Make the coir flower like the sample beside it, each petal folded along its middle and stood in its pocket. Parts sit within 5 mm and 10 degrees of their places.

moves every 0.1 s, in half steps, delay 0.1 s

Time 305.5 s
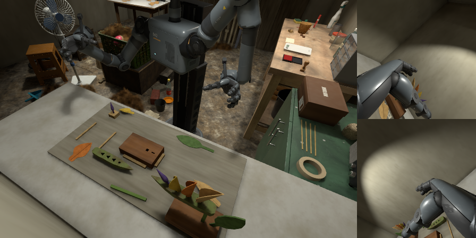C546 R405583427573493432432503426096t517487622i529606624m506607625r482607621e412653531 L542598380420494440441527576096t517513622i529394624m506393625r482393621e559527428

hold
B502500505
B508500519
R499500498 B516501539
R499502492 L501502496 B523501555
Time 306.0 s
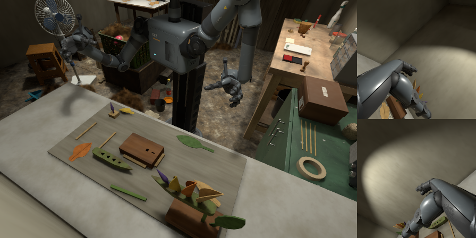C546 R407582423575492435435502424096t517487622i529606624m506607625r482607621e411653528 L545598380422493437438528574096t517513622i529394624m506393625r482393621e560527428

B527501562
B527501560
B523501555
B518501543
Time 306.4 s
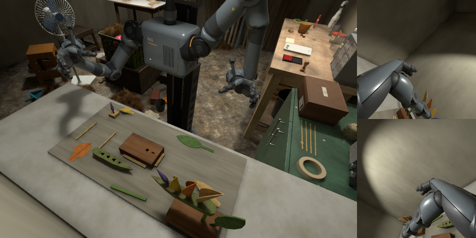C546 R418583395586493449450503414096t517487622i529606623m506607625r482607621e403653502 L561599379435494424426527561096t517513622i529394624m506393625r482393621e567527429

B511501526
R500498506
L496498501
L497498503
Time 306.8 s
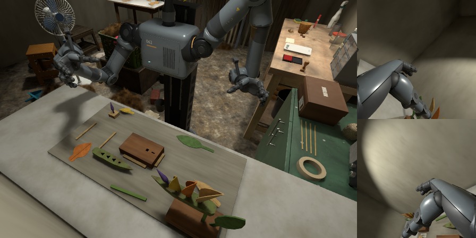C546 R424583386589493456456503410096t517487622i529606623m506607625r482607621e401653488 L568599380440494420422527556096t517513622i529394623m506393625r482393621e571527431

hold
hold
hold
hold
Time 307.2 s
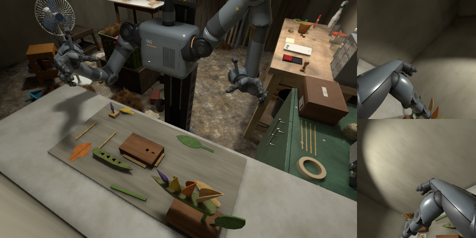C546 R423583387589493455455503411096t517487622i529606623m506607625r482607621e401653489 L567598380440494420422527556096t517513622i529394623m506393625r482393621e570527431

hold
hold
hold
B500500500
Lm500513500r500505501
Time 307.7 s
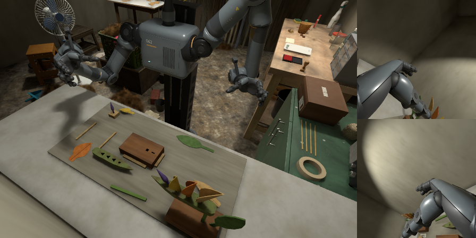C546 R423583387589492455455503411096t517487622i529606623m506607625r482607621e401653489 L567598380440494420422527556096t517513622i529394623m506393625r482393621e570527431

Lm500539491r502527499
Li500501500m500556469r505559478
Lm500545455r504557453
Lm500522462r502533450
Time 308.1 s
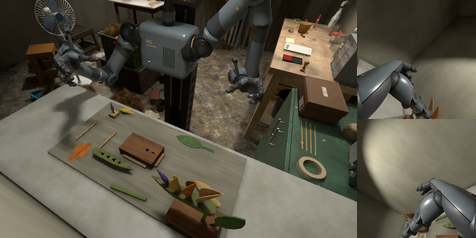C546 R423583387589492455455503411096t517487622i529606624m506607625r482607621e401653489 L567598380440494420422527556076t517513622i529395624m506445604r486442609e570527431

hold
Lm500501494
Lr500500497
hold
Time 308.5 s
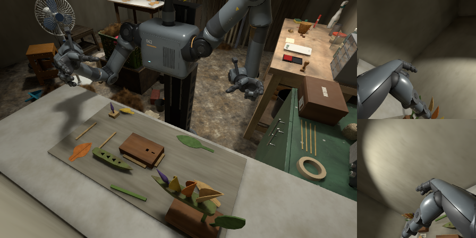C546 R423583387589492455455503411096t517487622i529606623m506607625r482607621e401653489 L567598380440494420422527556071t517513622i529395624m506456575r487460567e570527431

Rr500495501
Rr502473499
Rr505441478
Rr504443453
Rr502468449
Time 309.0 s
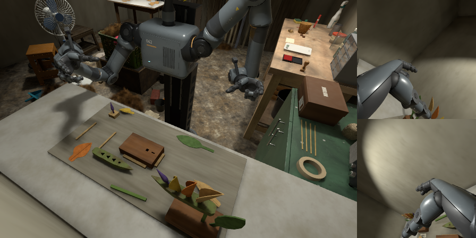C546 R423583387589492455455503411096t517487622i529606623m506607625r486558609e401653489 L567598380440494420422527556071t517513622i529395624m506456575r487460567e570527431

hold
Rr500499492
Rr500500498
Rt500504501i500496501m500496500 L497502499501502497500t500496501i499509501
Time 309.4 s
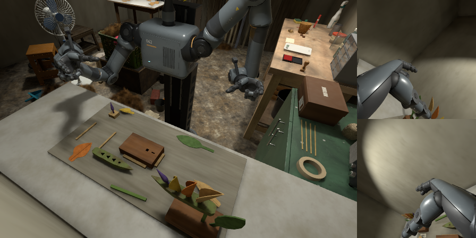C546 R423583387589492455455503411096t517487622i529606623m506607625r487540569e401653489 L567598380440494420422527556071t517513622i529395624m506456575r487460567e570527431

Rt500510502i499491501m500490500 L490506495507506489500t500490502i499515502e473494481
Rt500510501i499488501m500488500r500500499 L482512491512510479500t500490501i499515497e452492469
Rt500512501i499488500m500488500 L474520485518516471500t500489500i499513491e447490473
Rt500512500i499489500m500488500 L471528482522520465500t500489495i499512485
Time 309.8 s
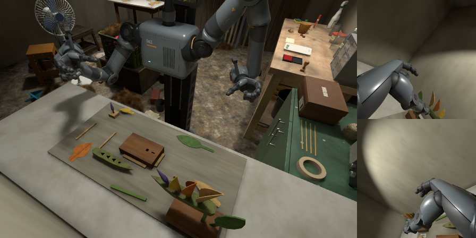C546 R423583387589492455455503411081t517497624i528594625m506596625r487540567e401653489 L564601379436506424429532563052t517503624i527412623m506456575r487460567e565526427

Rt500511500i499489500m500488500 L469534483523520461500t500487488i499510488
Rt500511500i499489500m500488500 L470538485525520460500t500488485i499510493
Rt500511500i499489500m500488500 L469542483525522460500t500490489i499510498
Rt500510500i499488500m500488500 L469546483525522460500t500490495i499505500
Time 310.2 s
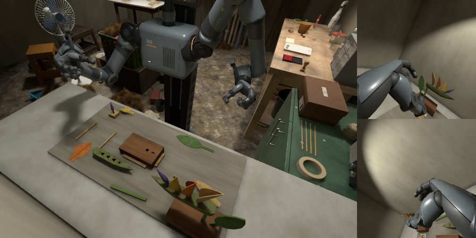C546 R423583388589493455455503411052t517511624i527580625m506581625r487540567e401653489 L557610375431538438450537578028t517486611i526427609m506456575r487460567e553524422

Rt500509500i499489500m500489500 L469550483526522462500t500490498i500504500
Rt500509500i499494500m500495500 L468554485524524463500t500498499i500504499m500500499r500500499
Rt500500499 L468558485524524463500t500503500i500501500
Rt500508498i500494498m500494498r500500499 L470564485526526462500t500499500i500500501e444516476
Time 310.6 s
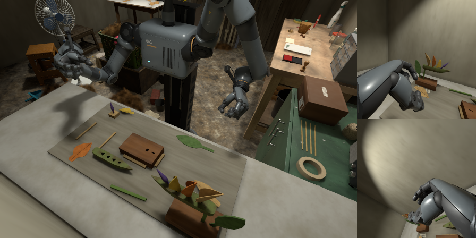C546 R423583387589492455455503411029t517523624i525568625m506569625r487540567e401653489 L550623372437567460475532592017t517478607i526433608m506456575r487460567e539526417

Rt500503500i500499500m500498500r500499500 L470570486524526463500
Rr500500501 L471574488524526463500t500495500
Rt500503500i500499500m500498500r500501500 L471578488522526464500t500496499i499505498
Rt500501500i500501500m500501500r500501500 L471582488521526466500t500499500i500500499
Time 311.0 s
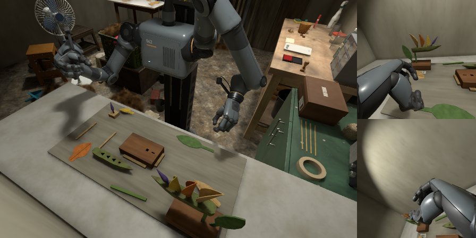C546 R423583387589493455455503411024t517526623i525567625m506567625r487540567e401653489 L544640370454588486502517598014t517476608i526433609m506456574r487460566e527531410

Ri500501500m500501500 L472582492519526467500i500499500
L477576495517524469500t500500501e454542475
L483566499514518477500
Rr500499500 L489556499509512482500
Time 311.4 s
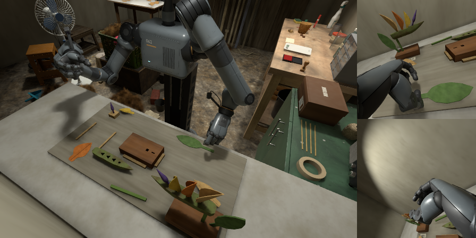C546 R423583387589493455455503411023t517527623i525567625m506567624r487541567e401653489 L539658369475597505523501597013t517474608i526433609m506456574r487460566e516540403

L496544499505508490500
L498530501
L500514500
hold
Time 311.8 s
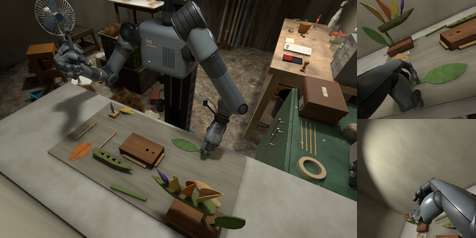C546 R423583387589493455455503411023t517527623i525567625m506567624r487540567e401653489 L539666370481598510527496596013t517474608i526433609m506456574r487460566e513547399

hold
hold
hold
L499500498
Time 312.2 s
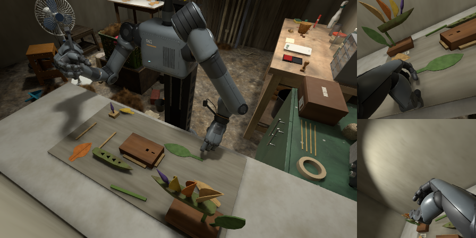C546 R423583388589492455455503411023t517527623i525567625m506567624r487540567e401653489 L539666370481598509527496596013t517474608i526433609m506456574r487460566e513548399

L489496491500498500500
L473494481e467502515
L462490472499496498500e432518524
L454490469e413530530
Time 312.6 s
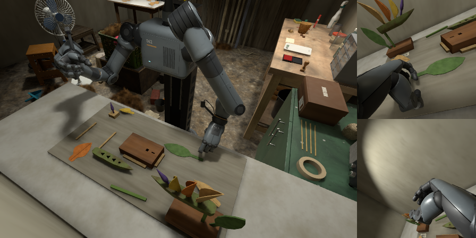C546 R423583387589493455455503411023t517527623i525567625m506567624r487540567e401653489 L535666367481598509526496596013t517474608i526433609m506456574r487460566e510548400

L454492469500496500500e422534532
L462496472e441532525
L480508483e463530510
L496520495498498501500e482528497
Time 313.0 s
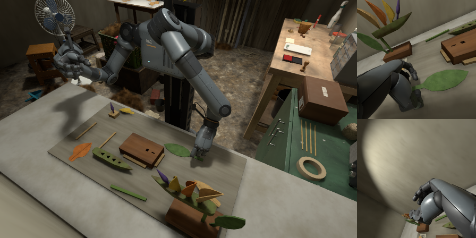C546 R423583387589492455455503411023t517527623i525567625m506567624r487540567e401653489 L526664360482598509524495597013t517474608i526433609m506456574r487460566e493554407

L502516499e494520494
hold
L500500500
hold
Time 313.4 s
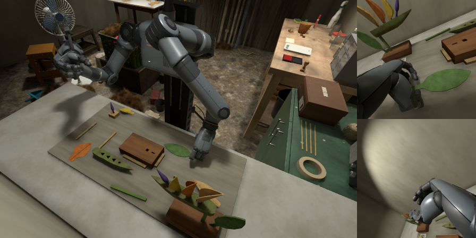C546 R423583387589493455455503411023t517527623i525567625m506567624r487540567e401653489 L526667360481598508523496597013t517474608i526433609m506456574r487460566e491558406

hold
L497504499
L497508497
L497508497e492514501
L495508497e490516501
